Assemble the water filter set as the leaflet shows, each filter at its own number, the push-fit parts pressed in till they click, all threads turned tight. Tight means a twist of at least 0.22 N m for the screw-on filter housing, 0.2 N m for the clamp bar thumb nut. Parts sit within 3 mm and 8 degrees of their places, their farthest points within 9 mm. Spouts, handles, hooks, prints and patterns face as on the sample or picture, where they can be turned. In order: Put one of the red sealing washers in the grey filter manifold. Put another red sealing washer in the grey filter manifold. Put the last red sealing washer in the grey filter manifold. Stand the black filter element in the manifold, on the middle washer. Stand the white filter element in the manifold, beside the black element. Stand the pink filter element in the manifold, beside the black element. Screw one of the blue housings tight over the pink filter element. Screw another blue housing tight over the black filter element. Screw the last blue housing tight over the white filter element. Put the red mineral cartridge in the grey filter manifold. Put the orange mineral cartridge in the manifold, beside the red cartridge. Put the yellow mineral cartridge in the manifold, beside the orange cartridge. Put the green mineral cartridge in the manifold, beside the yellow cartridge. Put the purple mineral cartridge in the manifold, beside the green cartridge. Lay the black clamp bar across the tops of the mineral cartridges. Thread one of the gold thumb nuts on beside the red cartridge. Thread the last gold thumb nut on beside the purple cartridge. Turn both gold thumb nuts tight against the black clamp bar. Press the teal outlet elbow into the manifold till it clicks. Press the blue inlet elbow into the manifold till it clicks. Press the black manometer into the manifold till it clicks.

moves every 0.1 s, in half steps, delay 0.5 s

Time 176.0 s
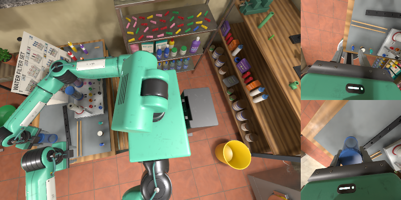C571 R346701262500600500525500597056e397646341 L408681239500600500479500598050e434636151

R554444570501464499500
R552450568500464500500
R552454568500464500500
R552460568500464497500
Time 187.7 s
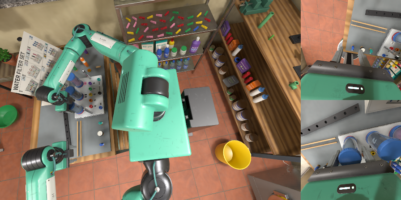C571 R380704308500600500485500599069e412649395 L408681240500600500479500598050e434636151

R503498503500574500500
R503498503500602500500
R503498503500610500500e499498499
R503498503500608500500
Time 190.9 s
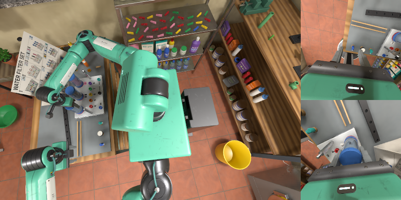C571 R380705308501600500400501506056e413658394 L408681239500600500479500598050e434636151

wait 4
R503498500500500500513
hold
hold
hold
R501498499500486500500
R503498500499446501500
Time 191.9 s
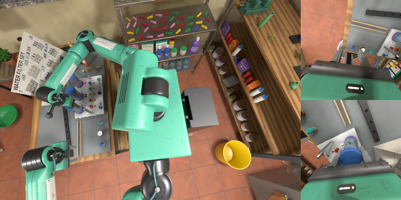C571 R380705308501600500400501506069e413659394 L408681240500600500479500598050e434636151

R501498501499408501500
R503498503501394501500
R503498500501390501500
R503498500500388500500
R503498500500390500500
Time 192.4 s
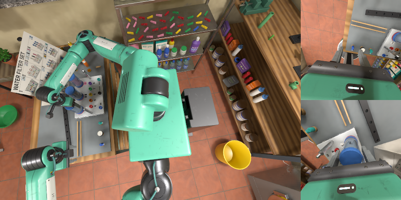C571 R380705308501600500400501502069e413658393 L408681240500600500479500598050e434636151

R501498501500390500500
R503498500499390501500
R501498499499390501500e499488501
R501498499500390500500
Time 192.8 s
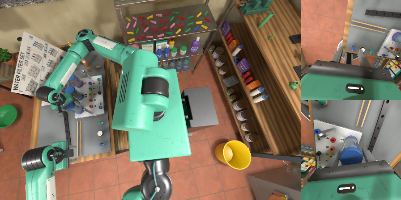C571 R380705308500600500433500426069e413657394 L408681240500600500479500598050e434636151

R503498500501390501500
R503498500500390500500
R501498501500390500500
R503498500500388500500
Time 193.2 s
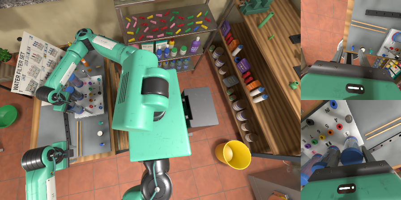C571 R380705308500600500498500400069e413656394 L408681240500600500479500598050e434636151

R503498500500390500500
R501498499500392500500
R501498499500392500500
R503498500500390500500e497492497
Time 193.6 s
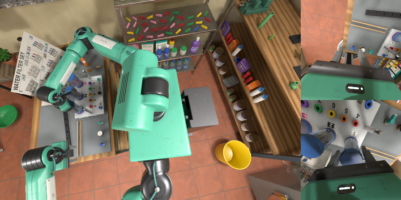C571 R380704308500600500579500439069e413653394 L408681240500600500479500598050e434636151

R503498500500390500500
R501498501500390500500
R503498500500390500500
R503498500500390500500
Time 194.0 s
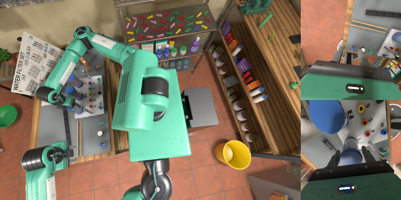C571 R380705308500600500600500506069e413653394 L408681240500600500479500598050e434636151

R501498499500390500500
R501498499500390500500e499490501
R503498500500390500500
R503498500500390500500
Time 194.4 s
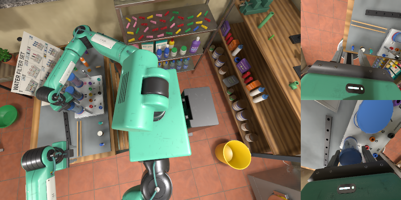C571 R380705308500600501563499577069e412651394 L408681240500600500479500598050e434636151

R503498500500390500500
R501498501500404500500
R501498501500446500500
R503498500500482500500
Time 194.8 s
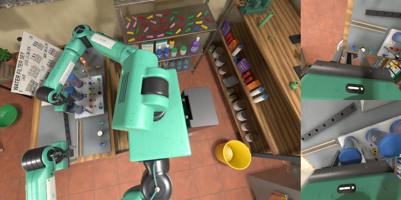C571 R380705308500600500476500597069e412649394 L408681240500600500479500598050e434636151

hold
hold
R501498499501500501477
R501498499501508501500
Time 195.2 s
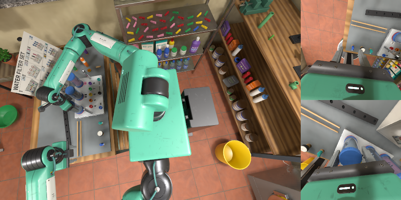C571 R380704308501600500417500556069e412649395 L408680240500600500479500598050e434636151

R501498499500546500500
R501500501499586501500
R501500501499604501500e501504501
R501500501500608500500
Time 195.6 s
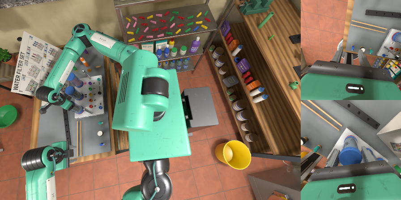C571 R380704308501600500416500554069e412649395 L408681240500600500479500598050e434636151

R501500501500608500500
R501500501500608500500
R501500501500608500500e499500499
R500500503499608501500
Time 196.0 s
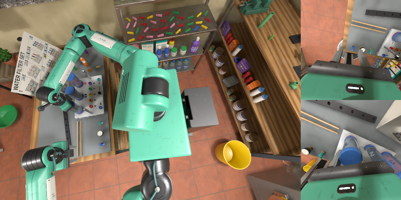C571 R380704308500600500437500578057e412649394 L408680240500600500479500598050e434636151

R500500503499608501500
R500500503499608501500
R501500504499608501500
R501500504499608501500
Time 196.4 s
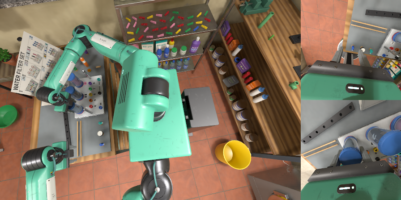C571 R381705308500600501512499599057e412651394 L408681240500600500479500598050e434636151

R501500504499608501500
R501500504499608501500e501504501
R501500504499608501500
R504500504499606501500
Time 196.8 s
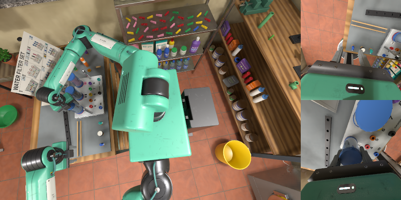C571 R380705308500600501585499552057e412652394 L408681239500600500479500598050e434636151

R504500504499608501500
R504500504499608501500
R504500504499608501500e500504497
R504500504500608500500
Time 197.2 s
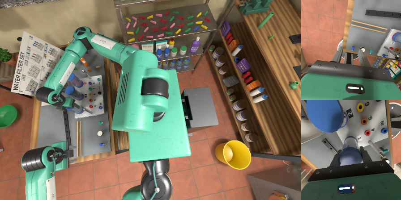C571 R380705307501600501596500474057e412653394 L408681239500600500479500598050e434636151

R505500503500608500500
R505500503500606500500
R505500503500606500500
R505500503500608500500
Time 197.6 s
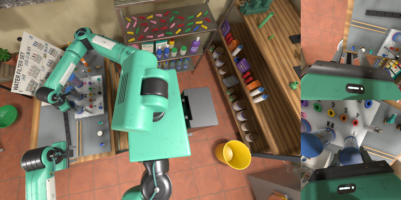C571 R380705308501600500549500413057e413655394 L408681239500600500479500598050e434636151

R504500502500610500500e499506496
R504500502500604500500
R504500502500580500500
R504500502500554500500
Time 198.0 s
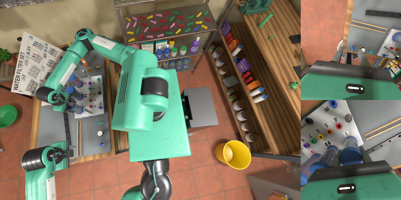C571 R380705308500600500471500404057e413657394 L408681240500600500479500598050e434636151

R504500502500536500500
R504500502500528500500
R503498500500520500500
R503498500500514500500
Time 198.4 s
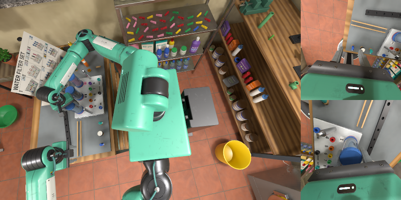C571 R380705308500600500416500446057e413657394 L408680240500600500479500598050e434636151

hold
hold
R503498500500504500512
hold
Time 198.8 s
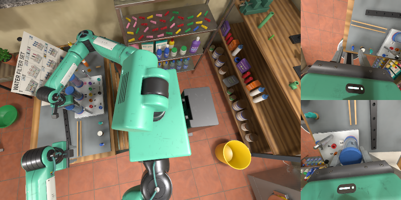C571 R380705308500600500403500475057e413659394 L408681240500600500479500598050e434636151

R503498500500502500500
hold
R503496500
R503480500
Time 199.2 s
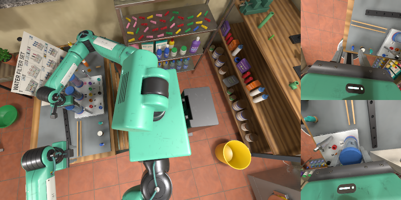C571 R380705308500600500402500480057e413659394 L408681240500600500479500598050e434636151

R503458500
R501440501
R500432506
R496438520
R492454536
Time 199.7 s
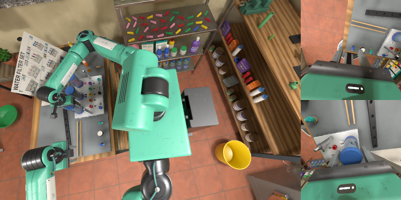C571 R380705308500600500402500482069e413659394 L408681240500600500479500598050e434636151

R485468559500498500500
R480480580500496500500
R477490595500496500500
R475494602500496500473e546486558
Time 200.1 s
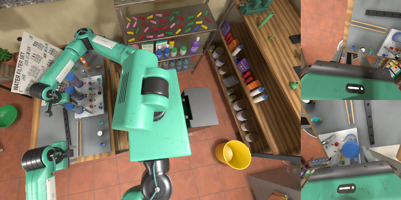C571 R380692309500600500402500481069e413653395 L408681240500600500479500598050e434636151

R474496600
R473496602501498501500
R476500599503496500500
R475504602503496500500
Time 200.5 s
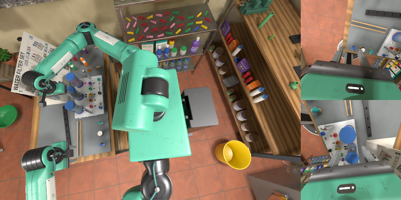C571 R377686320500600500402500480069e417650402 L408681240500600500479500598050e434636151

R474506600500496500500
R474506600500496500500
R474506600
R476506599501496501500
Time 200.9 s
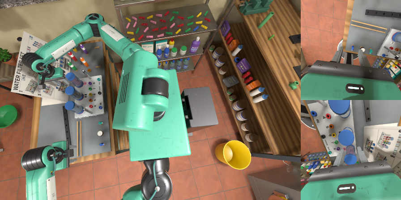C571 R371686342500600499402500478042e428648414 L408680240500600500479500598050e434637151

R476510599e520496514
R476512599501496501500e519494513
R476514596
R476516596503498500500
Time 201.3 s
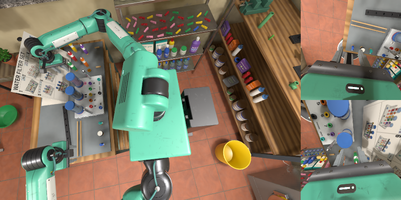C571 R364687368501600499403501474042e438648422 L408680240500600500479500598050e434637151

R476520591503496500500
R479526582
R486528560500498500500
R492528539
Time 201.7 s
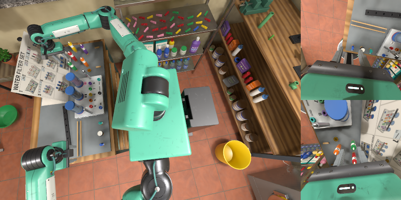C571 R359690390500600499404500472042e444647426 L408680240500600500479500598050e434636151

R497524518
R501518504
R501508499
hold
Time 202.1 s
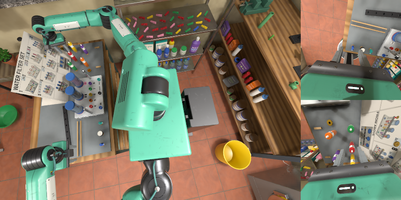C571 R354695407500600500405500470042e444648426 L408681240500600500479500598050e434636151

hold
hold
hold
hold
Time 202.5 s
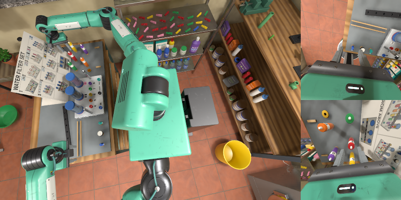C571 R352700413501600499405500470042e444650426 L408680240500600500479500598050e434636151

R504496496
hold
R503496497
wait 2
R500526497
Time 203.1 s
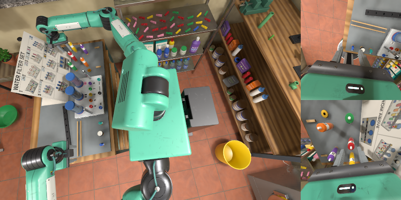C571 R352701413500600500405500470042e444650426 L408680240500600500479500598050e434636151

R500554497
R503566497
R503558497
R504546499
R504530499
R503512497
